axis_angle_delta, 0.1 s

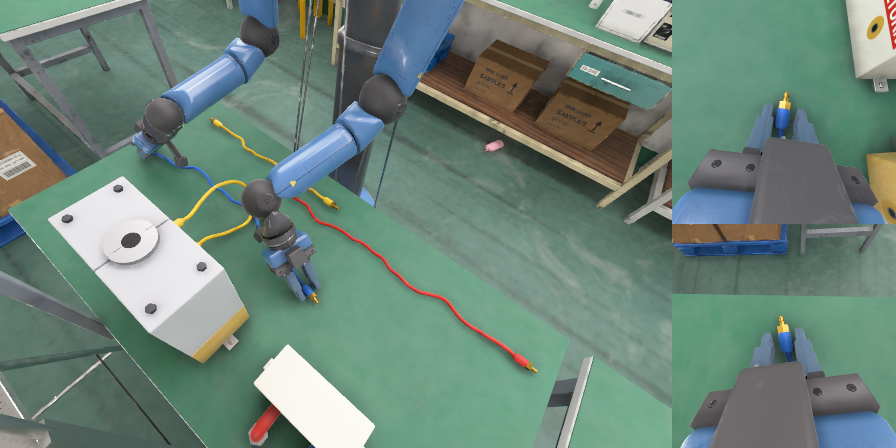R 407 -413 19, 0 -64 -77, -100 0 0, 30. L 550 175 18, 25 59 -77, 92 -40 0, 30. Base. Camera 767 294 663, -52 -18 -84, -45 89 8

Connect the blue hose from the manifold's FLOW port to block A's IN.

right position: 0.0 0.1 -0.1; rotation: -0.03 0.07 1.00 0.4; gripper: 0.0
left position: 0.0 -0.1 0.0; rotation: 0.08 -0.01 1.00 0.4; gripper: 0.0
base: 0.0 0.0 0.0
